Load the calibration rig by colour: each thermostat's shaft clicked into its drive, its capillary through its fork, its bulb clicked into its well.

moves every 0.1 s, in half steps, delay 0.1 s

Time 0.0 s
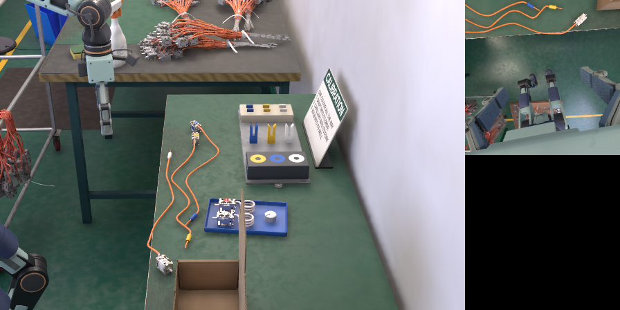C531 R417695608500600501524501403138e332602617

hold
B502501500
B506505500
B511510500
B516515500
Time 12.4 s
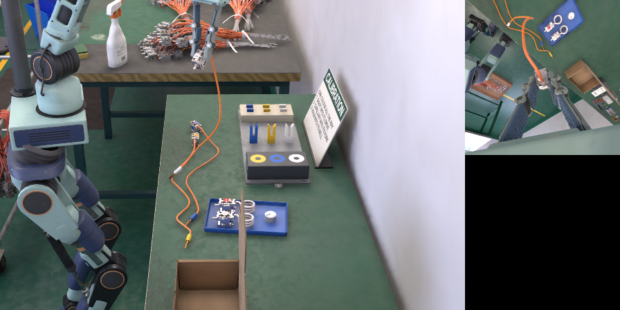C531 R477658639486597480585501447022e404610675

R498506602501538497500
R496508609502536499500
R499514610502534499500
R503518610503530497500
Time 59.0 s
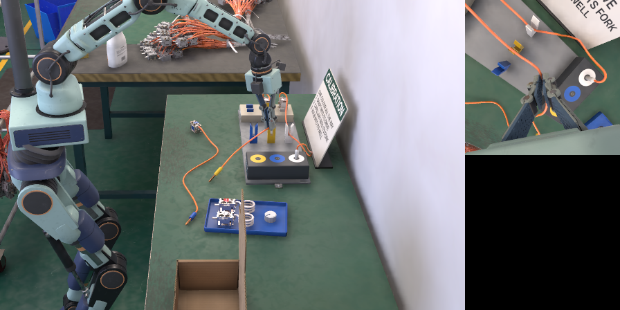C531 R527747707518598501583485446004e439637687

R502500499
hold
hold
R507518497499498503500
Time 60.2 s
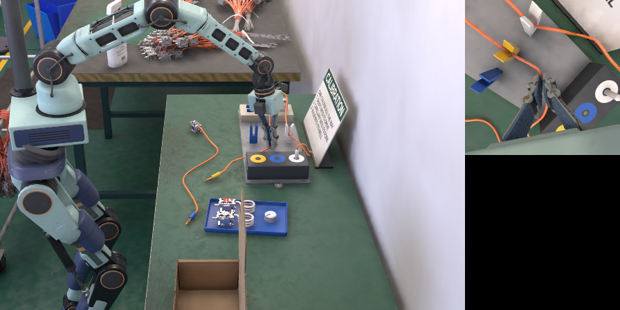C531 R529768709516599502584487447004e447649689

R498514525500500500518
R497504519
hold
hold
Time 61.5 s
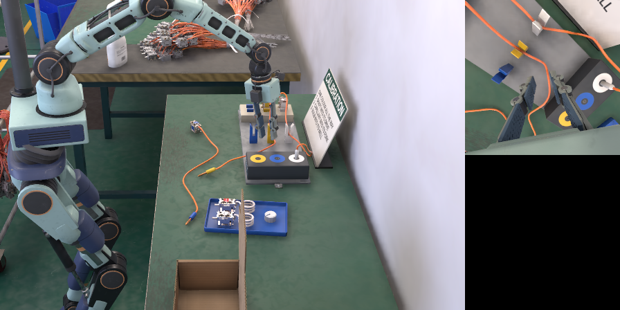C531 R523752709512599497583488445032e441639691

R435476439481524526500
R435488439483528525500
R437498443486530522500
R444504448487530521500
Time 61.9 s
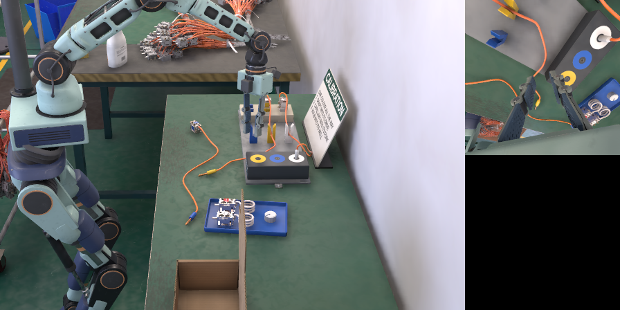C531 R510747697493598484573494432032e439636691

R448510453489532520500
R453516460491534519500
R459518463493534519500
R464520468495534518500
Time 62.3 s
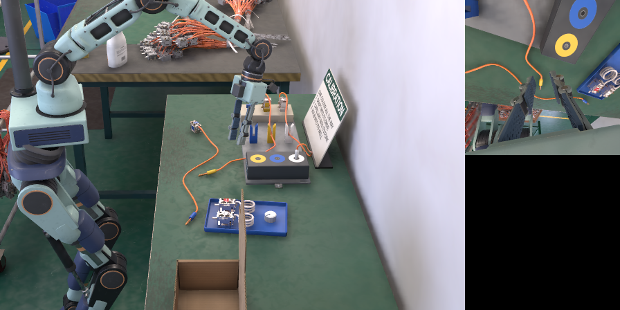C531 R499750687475595481555498417032e441640690

R467526471495534518500
R469532475497530517500
R477540482499522512500
R485542491498510505500
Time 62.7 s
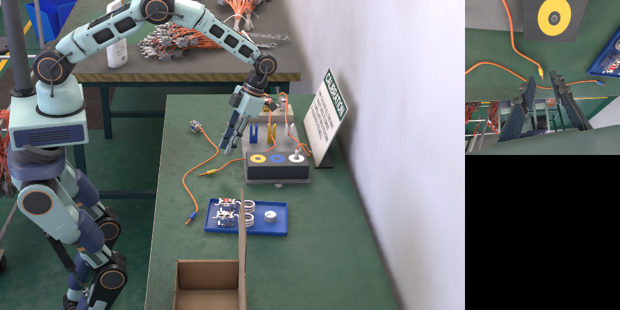C531 R492756681459590486534501406032e446647687

R494528496498504501500
R497510499
hold
hold
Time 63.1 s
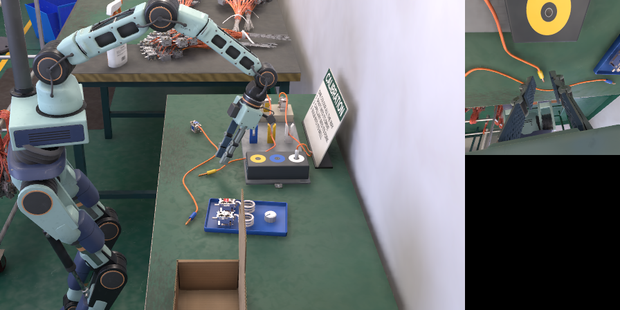C531 R490761680458590487531501405032e447649686

R488516503501500497500
R477532502504502494500
R473538499504504494500
R477538497502502495500
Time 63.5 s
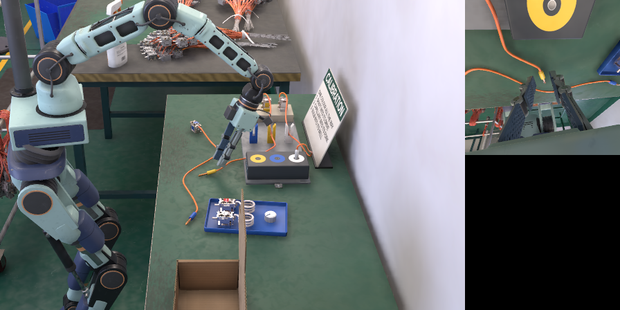C531 R487765680460591488530501405032e446647685

R483536497
R488526497
hold
R498504501
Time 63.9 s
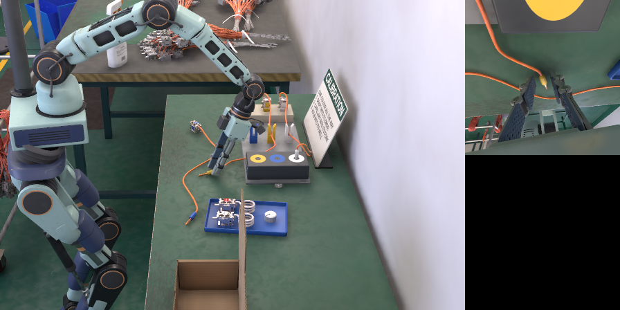C531 R484772680461592489530501405032e446648685

hold
R500500500500500500468
hold
hold
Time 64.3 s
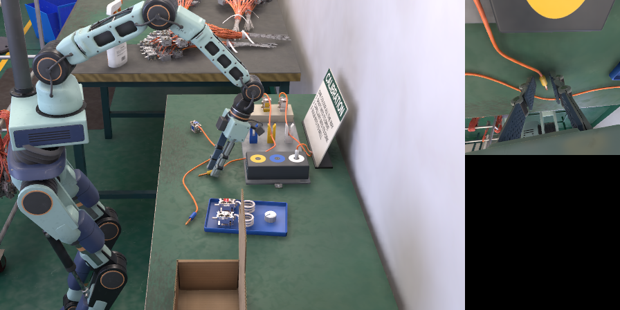C531 R484772680461592489530501405023e446648685

hold
hold
hold
hold
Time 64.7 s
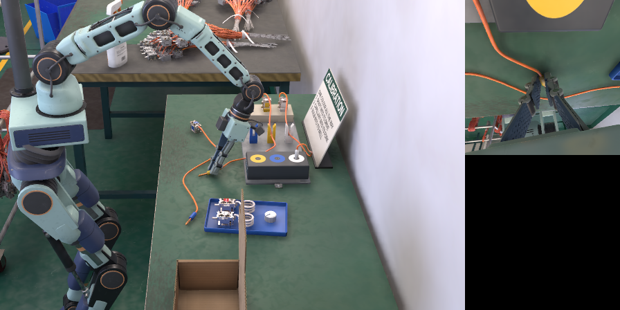C531 R484772680461592489530501405011e446648685

hold
hold
hold
R504494480499508503500
R509486461498518505500
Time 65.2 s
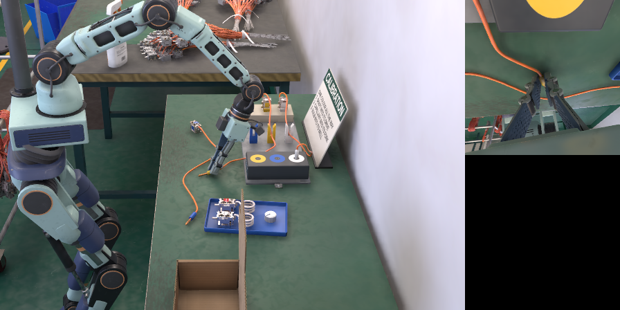C531 R484771678461591489528501404011e446648684

R509478441500528509500
R514472434500534509500
R532464449498536505500
R548458476497532499500
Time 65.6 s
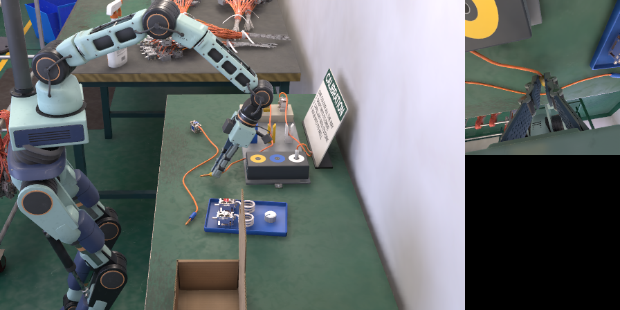C531 R488765666454589499504501400011e448654676

R561448514498518490500
R565440543499502483500
R556426552502486479500
R544418544504474479500
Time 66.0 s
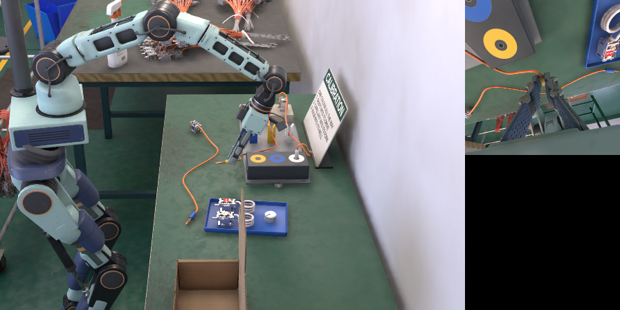C531 R501752672464593501501501400011e447650679

R535416535504470480500
R533416534504468480500
R532422532504468479500
R527434525504472474500
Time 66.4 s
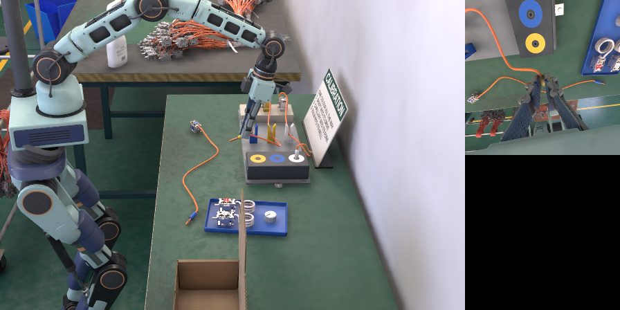C531 R509734680479598496524502403011e440638683

R518464516507484471500
R511492506509494467500
R506510499510500465500
R502518499511504462500
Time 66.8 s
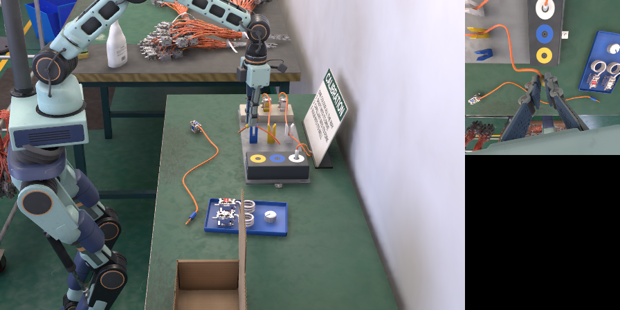C531 R512730682503600501531500405011e428625682

R501520497511504462500
R503520497512504464500
R504520498512504464500
R503520497510504463500
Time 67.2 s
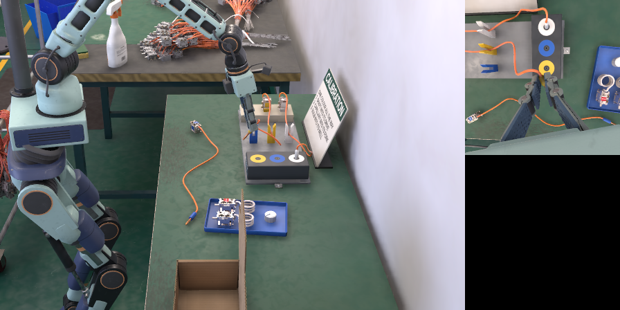C531 R512734681527596508528500404011e420619678

R503520497510504463500
R505518496510504465500
R504520494512504464500
R503520497511504462500
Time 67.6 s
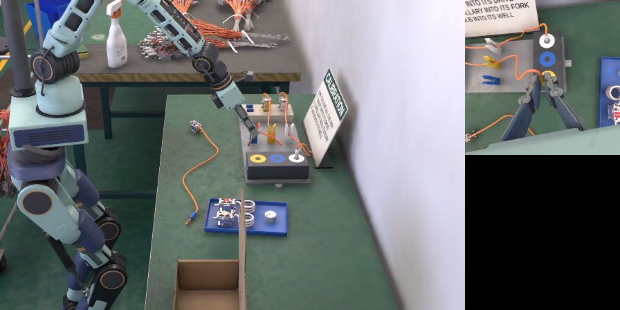C531 R512739680552584513525499403011e414617669

R503518497511504462500e486548381
R505518496511504462500
R505520498511502462500
R505522498510502465500
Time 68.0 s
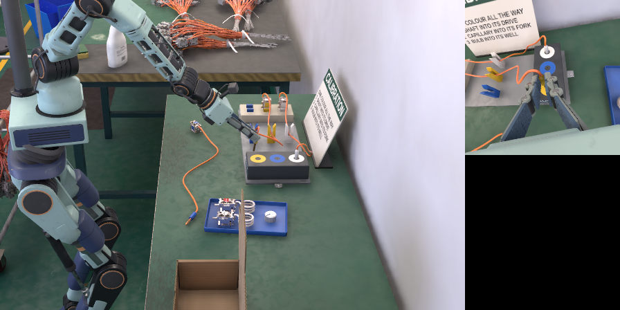C531 R512743679576563517521501402011e411630640

R506524499509502472500
R504522500505502482500
R503514501502500490500
hold
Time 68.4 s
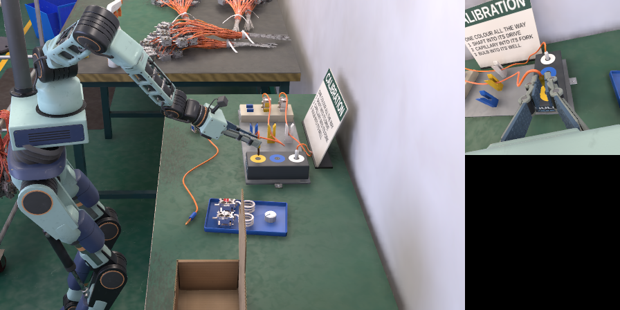C531 R513747679585550519520502402011e412644628

hold
hold
R499512498
R499524498498502501500
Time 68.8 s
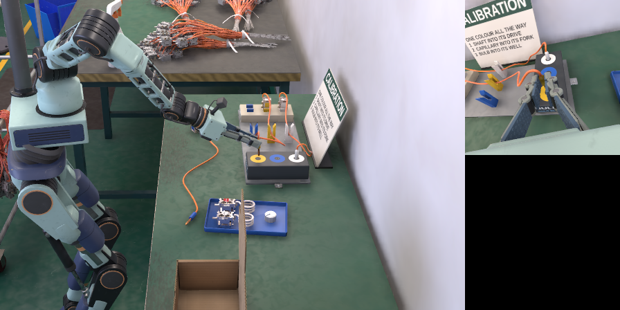C531 R513748679585550519521502402011e412645628

R499526498
R500524500
R502520499
hold
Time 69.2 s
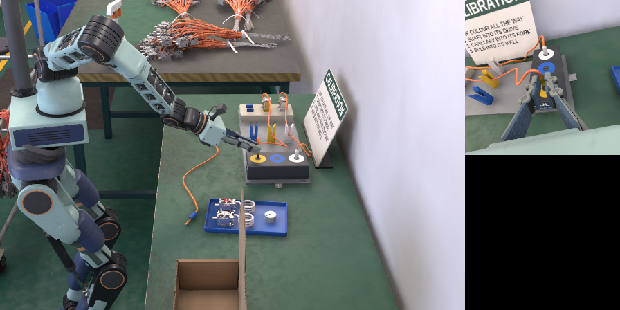C531 R513753679585550518520502402011e415649627

hold
hold
R500514500
R500528500
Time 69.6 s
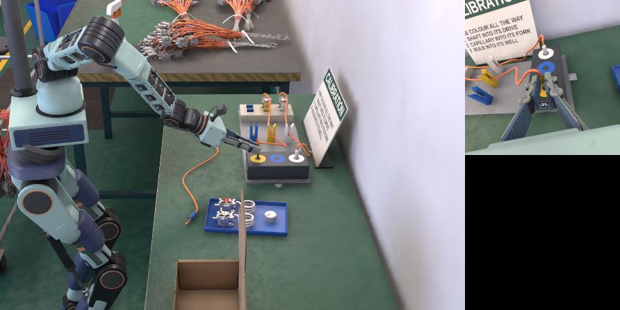C531 R513754679585550518520502402011e415650627

R500536500
R500536500e510536487
R499538498e508534490
R499548498e513532494
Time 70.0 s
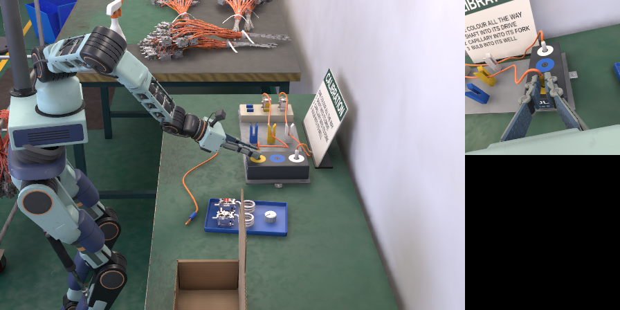C531 R513757679586547518520501402011e417656624

R497550499
hold
R499550498
hold
R499548498
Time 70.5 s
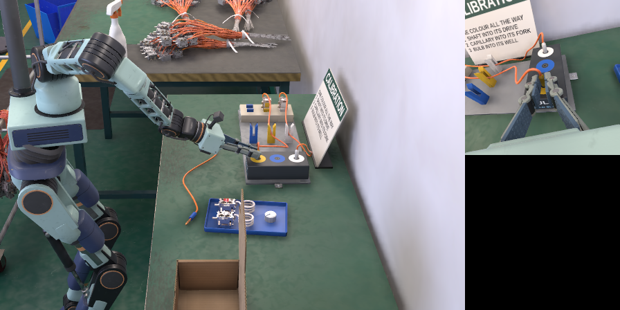C531 R513757679588545518520500402011e417658623

R499534498
R499520498
R499508498
R497498499
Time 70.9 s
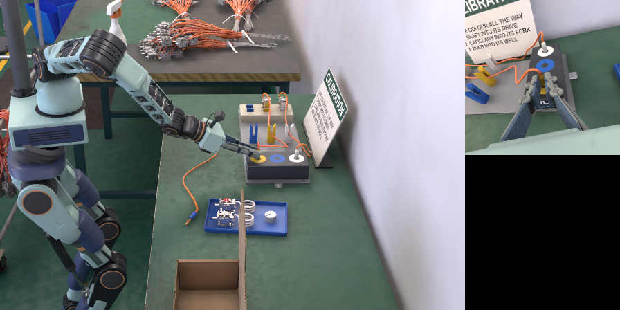C531 R513757679586548518520501402011e416655625

R497496499
hold
hold
R497496499501500502519
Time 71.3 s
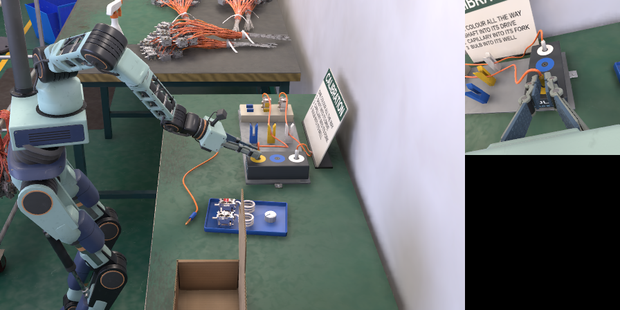C531 R513757679585550518520501402011e416653626

hold
hold
hold
hold
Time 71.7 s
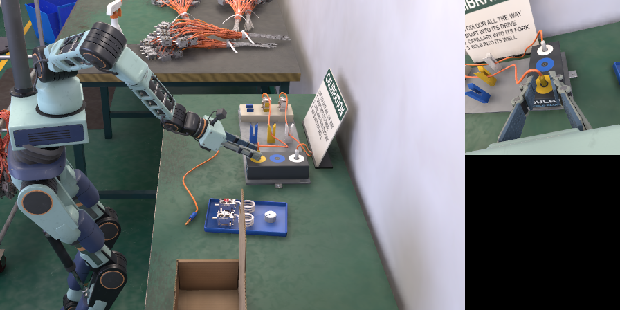C531 R513756679584550518520502402030e416652626

hold
R488494499
R466480493
R442464489499500503518
R424450488498500505500
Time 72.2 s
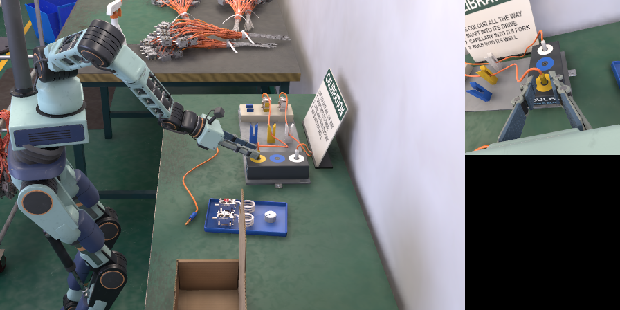C531 R508753678584551518520502402030e410646626

R433448497498502514500
R458454510495504528500
R480462520493504538500
R489464525492504541500
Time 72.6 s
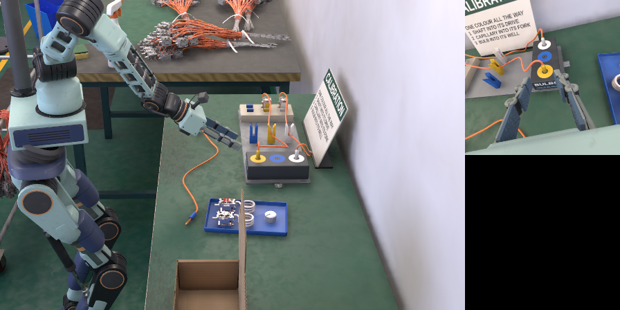C531 R496743678576563515518501402048e402623642

R491468524494504536500
R494472520495504528500
R495478518496504526500
R495480518497504523500
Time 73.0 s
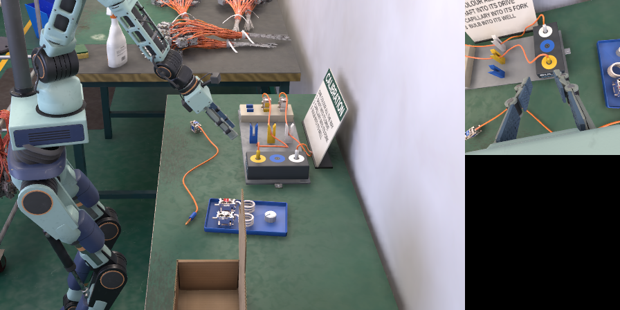C531 R494737682559580510515501401048e400610668

R494480520497506523500
R492482517497506523500
R493482519497506523500
R490484522495506528500
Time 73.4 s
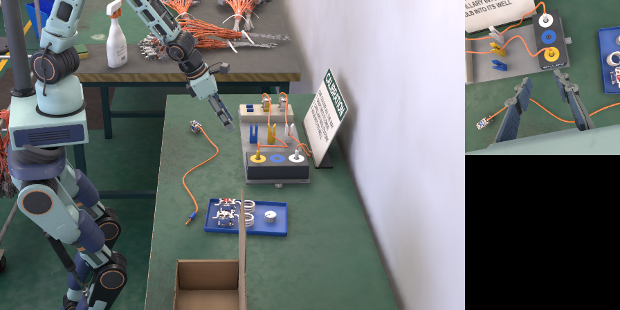C531 R493733686544589507511502401048e400607684

R488482527496508535500
R488484532497512537500
R486486533497512537500
R483490536497514538500
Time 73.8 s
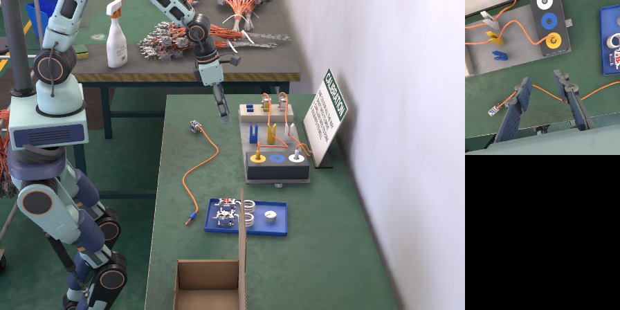C531 R490729693521598503503502400048e405609692

R484492538499516538500
R485498540502518534500
R483500540504520533500
R483504540506520532500
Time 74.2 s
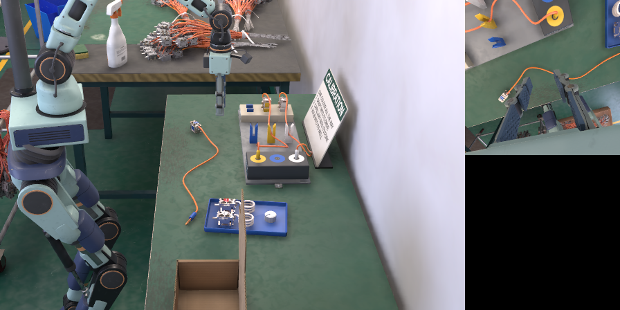C531 R487727701495600502490502400048e416615696

R483506540506522532500
R484512542507526530500
R486516541508526527500
R487518539509528525500
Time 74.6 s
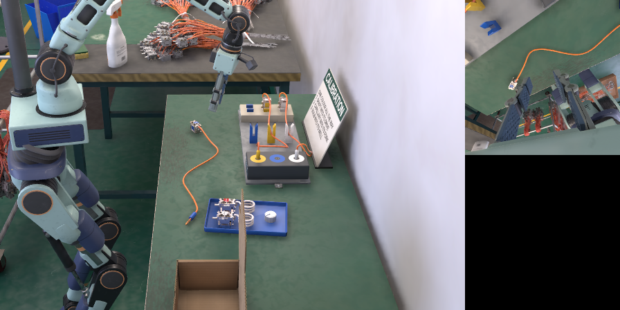C531 R483729710473596509472501404048e426622698

R486520537511530524500
R486524537510530522500
R486530537511532519500
R490532535513534518500
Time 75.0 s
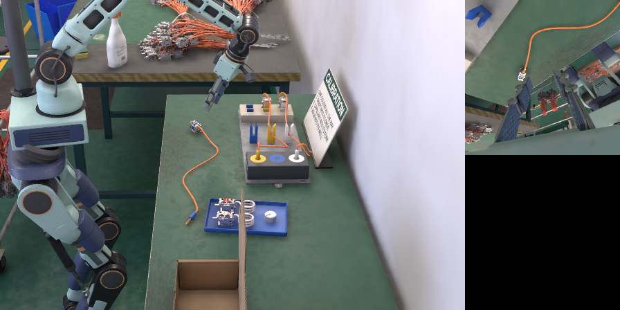C531 R480734718460589523452501412048e432629697

R490534531512534517500
R490538531513534514500
R490540531513534514500
R491542528512534512500
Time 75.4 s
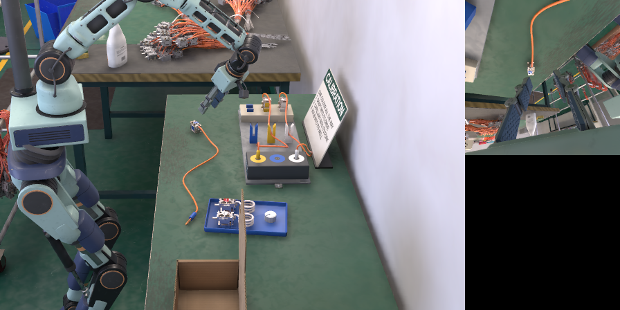C531 R478740724458582539433501426048e436633695

R493546527514534511500
R491554528513532510500
R489564529510530508500
R487558525506518504500
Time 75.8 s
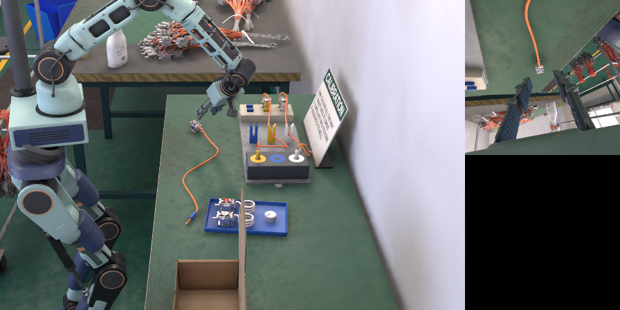C531 R476753731463573558415500447048e441639690

R489548520503508501500
R494528511
R497510503
hold
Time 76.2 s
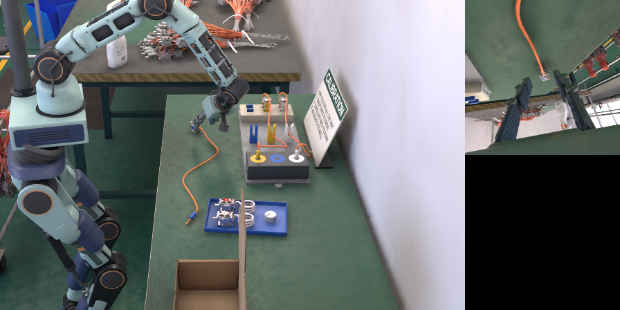C531 R474761735466571562412499452048e443643690

hold
R492510517500496500500
R481522535500494500500
R476532544500494500500
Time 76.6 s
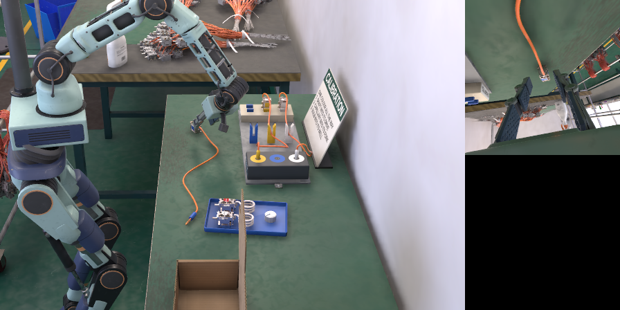C531 R473763737465571561413499451048e444644691

R478536538
R483532530
R487524521
R492514512
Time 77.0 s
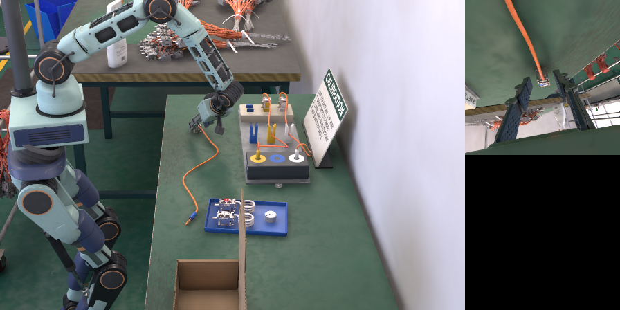C531 R468770745464571560414499449048e446647694

hold
hold
R502498499500500500460
R500498500500500500460
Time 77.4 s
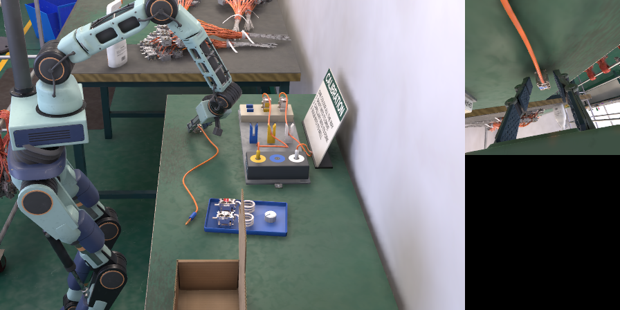C531 R468771746464571560414499449047e446647695

R500500500500500500460
R500500500500500500461
hold
hold
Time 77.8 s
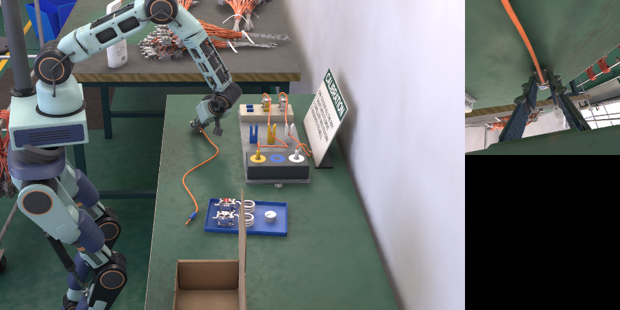C531 R468771746464571560414499449023e446647695

hold
hold
hold
hold
R504476509498498496500
